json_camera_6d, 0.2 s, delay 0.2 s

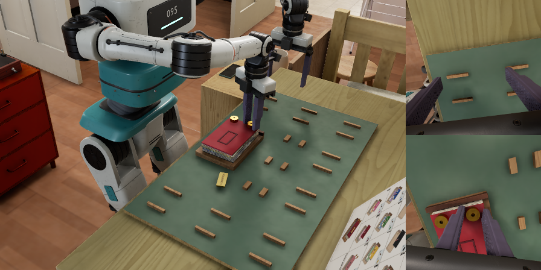R 149 -38 1373, -1 81 58, 56 49 -67, 32. L 285 -197 1544, -1 81 59, 84 33 -44, 117. Base. Camera 844, 1 -81 -58
{"right": {"position": [0.149, -0.038, 1.373], "rotation": [0.829, -0.319, 0.459, 0.559, 0.489, -0.670], "gripper": 0.032}, "left": {"position": [0.285, -0.197, 1.544], "rotation": [0.549, -0.484, 0.681, 0.835, 0.333, -0.438], "gripper": 0.117}, "base": [0.000, 0.000, 0.000]}

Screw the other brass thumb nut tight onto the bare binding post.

{"right": {"position": [0.149, -0.038, 1.373], "rotation": [0.991, -0.069, 0.117, 0.136, 0.579, -0.804], "gripper": 0.013}, "left": {"position": [0.285, -0.197, 1.545], "rotation": [0.549, -0.484, 0.681, 0.835, 0.333, -0.438], "gripper": 0.117}, "base": [0.000, 0.000, 0.000]}
